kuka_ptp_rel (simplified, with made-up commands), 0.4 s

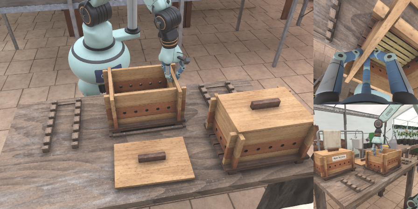R joints -19 19 111 3 39 123, 419 170 174, 3 10 -99, -29 -95 -10, 13, tips 0 -16 147, 10 9 145, -10 9 144. Torso joints 272. Base. Camera 1187 -293 775, -68 35 -64, 46 89 -1

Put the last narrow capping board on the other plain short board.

GRIP(10.9)
SET_thumb({thumb_x 0.0, thumb_y -9.8, thumb_z 1.6})
SET_index({index_x 8.1, index_y 4.2, index_z 2.3})
SET_middle({middle_x -7.8, middle_y 4.6, middle_z 2.0})
